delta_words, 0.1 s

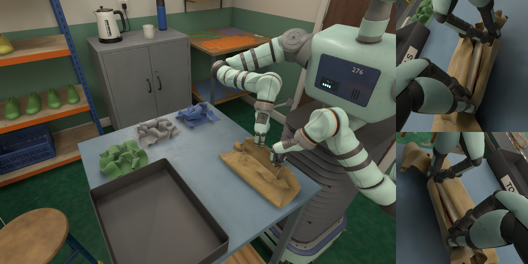R 217 506 598, 9 99 5, -44 9 -89, 0, tips 13 34 106, 19 43 106, 3 42 107. L 259 516 512, 8 99 6, 99 -8 -11, 0, tips 13 -37 105, 19 -44 106, 3 -41 105. Base. Camera 576, -1 60 80, 100 1 0

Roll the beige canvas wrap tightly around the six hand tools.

R left 16 up 14 near 9 tipaway 1 tipright 2t503532484i496478488m501488493 L left 13 up 10 near 7 tipaway 1 tipright 2t503469484i496522489m501509495 B500500500
